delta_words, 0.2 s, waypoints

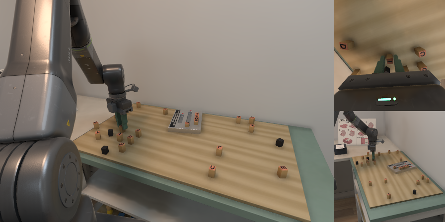R -207 381 721, 0 100 0, 77 0 -63, 25. Camera 423, -2 41 91, 100 4 0

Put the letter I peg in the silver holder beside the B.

R right 0 tipaway 0 close 25
